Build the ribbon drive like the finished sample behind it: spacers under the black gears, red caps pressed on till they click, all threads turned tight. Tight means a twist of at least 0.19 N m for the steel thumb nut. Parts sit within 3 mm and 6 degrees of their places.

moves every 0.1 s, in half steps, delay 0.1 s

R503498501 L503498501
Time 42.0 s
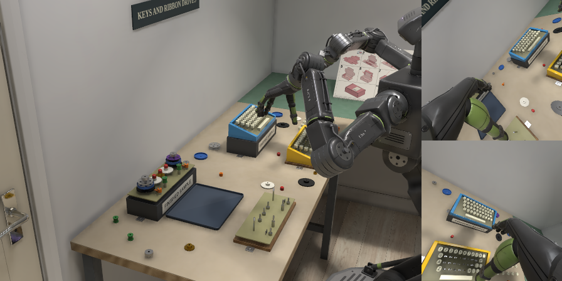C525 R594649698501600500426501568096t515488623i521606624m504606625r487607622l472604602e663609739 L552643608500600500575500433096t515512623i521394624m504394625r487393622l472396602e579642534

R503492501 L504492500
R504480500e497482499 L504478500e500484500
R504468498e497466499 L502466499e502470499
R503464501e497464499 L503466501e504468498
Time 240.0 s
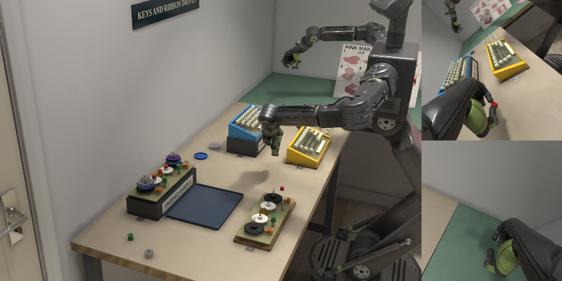C525 R601673854500600500427500568009t517530606i518565608m506543574r490540566l478539559e696621830 L557696645500600501473501404002t517466607i518443608m506456567r490458560l478460555e605629582

L478484398500480500500
L478486398500480500500
L478486398500480500500
L478488398500480500500
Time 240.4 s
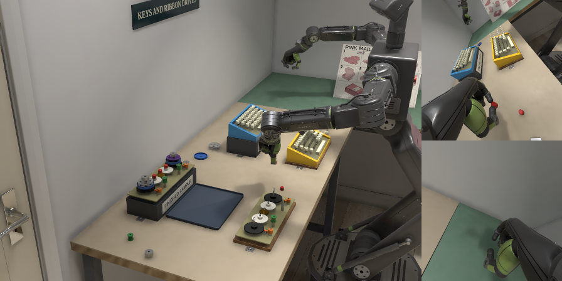C525 R601673854500600500427500568009t517530606i518565608m506543574r490540566l478539559e696621830 L552693623500600501488501401002t517466607i518443608m506456567r490458560l478460555e614626578

L478488396498480501500
L478490398498480501500
L478492403500480500500
L479502411500482500500
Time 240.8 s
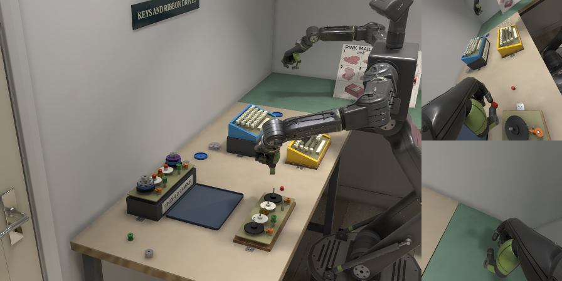C525 R601673854500600500427500568009t517530606i518565608m506543574r490540566l478539559e696621830 L547691600500600501503501400002t517466607i518443608m506456567r490458560l478460555e617625577

L484514422498484501500
L486526432498486501500
L486534441498488501500
L489536455498490501500
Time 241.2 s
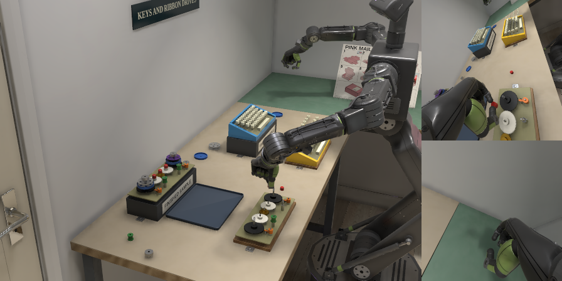C525 R601673853500600500427500568009t517530606i518565608m506543574r490540566l478539559e696621830 L544695584500600501515501401002t517466607i518443608m506456567r490458560l478460555e613627578

L495532472
L499522487
L501512497
hold
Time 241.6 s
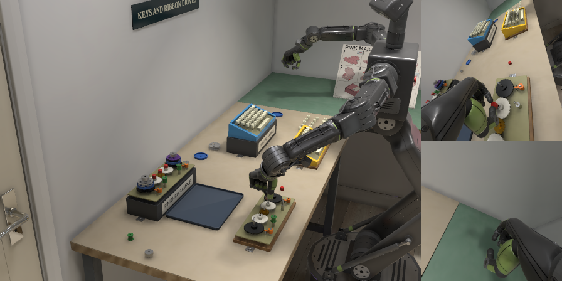C525 R601673853500600500427500568009t517530606i518565608m506543574r490540566l478539559e696621830 L542702578500600500518500402002t517466607i518443608m506456567r490458560l478460555e607630581

L503498501500498500500
L503498501
hold
hold
hold
